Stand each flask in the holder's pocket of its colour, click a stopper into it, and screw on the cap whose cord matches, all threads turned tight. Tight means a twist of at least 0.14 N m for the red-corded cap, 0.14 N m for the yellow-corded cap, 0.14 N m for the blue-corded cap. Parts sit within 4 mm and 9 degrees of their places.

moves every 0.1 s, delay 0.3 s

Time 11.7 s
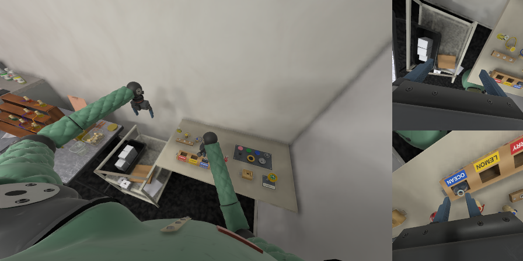C550 R521707368500600500415500552036e553686250 L405665428500600500598500478110e342610319

R547500505500474500500
R537500503500480500500
R525500502500488500500
R514501501500495500500
R506500500
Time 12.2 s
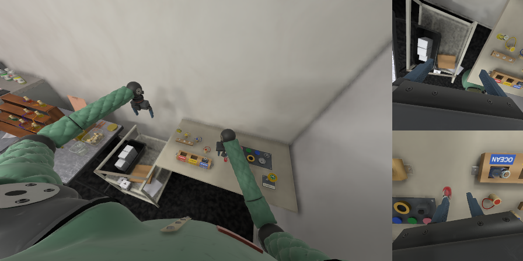C550 R547705372500600500400500503042e584682254 L405665428500600500598500478110e340610319

R503500499500500500500
hold
hold
R501501499
hold
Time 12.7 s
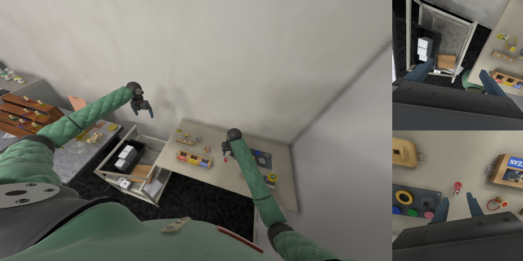C550 R555705373500600500400500491042e592681255 L404665428500600500598500478110e341609319

hold
R501504499
R501508499
R501512499
R501515499
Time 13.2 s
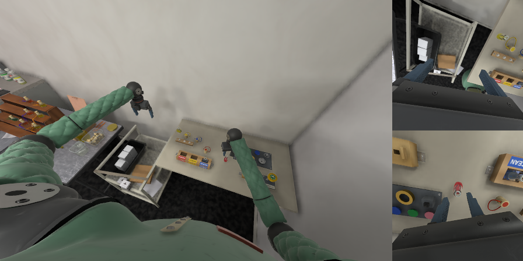C550 R555705373500600500400500491042e592681255 L404665428500600500598500478110e341610319

R501515499
R501513499
R500509499
R500505499
hold
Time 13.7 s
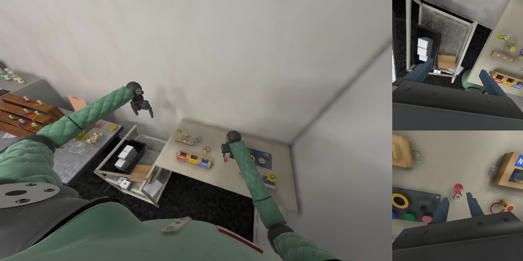C550 R555712373500600500400500491042e591681254 L404665428500600500598500478110e341610319

hold
R501501499500500501460
R501501499500500501460
R500500499500500500460
R500500499500500500473
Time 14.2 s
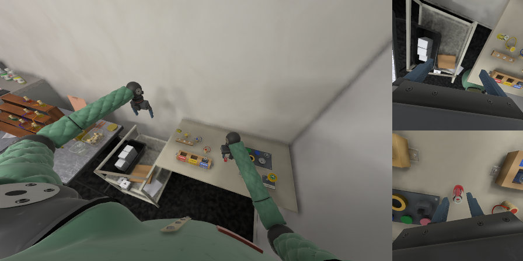C550 R555714373500600500400500491042e591681253 L404665428500600500598500478110e341610319

hold
hold
hold
hold
hold
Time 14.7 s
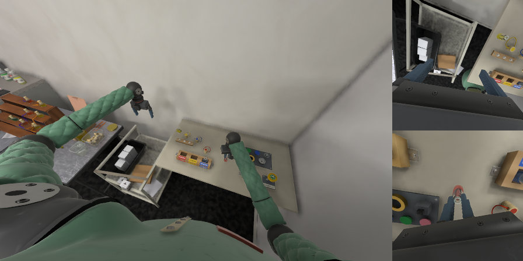C550 R555714373500600500400500491017e591681253 L404665428500600500598500478110e341610319

hold
hold
R501493498
R500485499500499500500
R493474500500496500500
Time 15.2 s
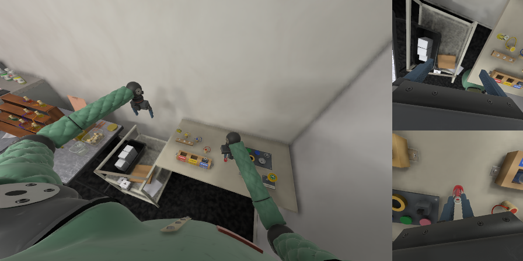C550 R555714373500600500400500491017e591681253 L404665428500600500598500478110e341610319

R483466501500491500500
R469468503500482500500
R457475504500474500500
R451484504500471500500
R449491504500471501500
